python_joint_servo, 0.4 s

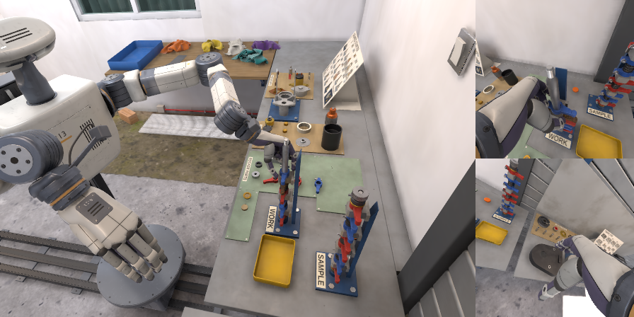R joints 121 47 -96 98 84 -81 52, 588 -211 404, 0 0 -100, 100 0 0, 96, tips 15 -12 123, 21 106 124, 4 106 125, -13 107 122, -28 104 102. L joints 96 41 -95 92 50 -77 122, 705 218 253, 41 -29 -87, -57 -82 0, 29, tips 15 -16 124, 15 -78 126, 6 -44 74, -10 -40 66, -21 -39 60. Torso joints 655. Camera 906 -331 833, -41 62 -67, 87 48 -9
right.servo_j([2.110, 0.821, -1.668, 1.709, 1.473, -1.407, 0.900])
right.gripper.move(0.096)
right.move_thumb(0.015, -0.012, 0.123)
right.move_index(0.021, 0.106, 0.124)
right.move_middle(0.004, 0.106, 0.125)
right.move_ring(-0.013, 0.107, 0.122)
right.move_little(-0.028, 0.104, 0.102)
left.servo_j([1.679, 0.713, -1.652, 1.610, 0.865, -1.344, 2.132])
left.gripper.move(0.029)
left.move_thumb(0.015, -0.016, 0.124)
left.move_index(0.015, -0.078, 0.126)
left.move_middle(0.006, -0.044, 0.074)
left.move_ring(-0.010, -0.040, 0.066)
left.move_little(-0.021, -0.039, 0.060)
torso.move(0.655)

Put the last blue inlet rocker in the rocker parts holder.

left.gripper.move(0.016)
left.move_thumb(0.015, -0.024, 0.124)
left.move_index(0.015, -0.066, 0.126)
